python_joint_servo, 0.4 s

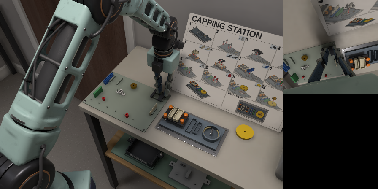R joints 39 46 4 90 -3 44 1, 476 -323 43, 0 1 -100, -58 -82 -1, 21. Torso joints 334. Base. Camera -205 -255 775, 67 1 -74, -5 -100 -6
arm.servo_j([0.675, 0.801, 0.064, 1.570, -0.055, 0.772, 0.023])
arm.gripper.move(0.021)
torso.move(0.334)
base.move(0.000, 0.000, 0.000)

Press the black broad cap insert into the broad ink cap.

arm.servo_j([0.675, 0.824, 0.062, 1.567, -0.056, 0.752, 0.022])
